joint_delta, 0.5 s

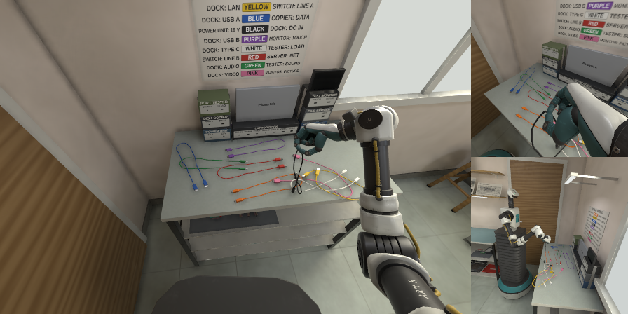R joints 34 26 103 69 -99 12, 508 -200 1067, -25 51 -82, 90 44 0, 0, tips 18 39 107, 19 50 108, 7 45 63, -10 43 56, -22 42 51. Torso joints 396. Base. Head 1 46. Camera 78 -5 1499, 68 2 -73, 2 -100 -1

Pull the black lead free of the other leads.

R499500502500500501500t503522485i505480484m500500500r500500500l500500500 B497532619 E500500
